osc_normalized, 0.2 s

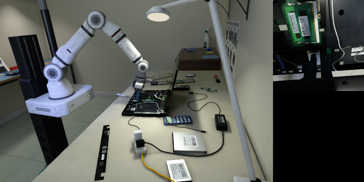R 498 213 37, -23 -4 -97, 18 -98 0, 8. Base. Camera 962 -798 505, -39 85 -35, 92 39 -9

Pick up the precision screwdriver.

[-0.035, 0.013, 0.069, 0.000, 0.000, 0.000, 0.45, 0.000, 0.000, 0.000]
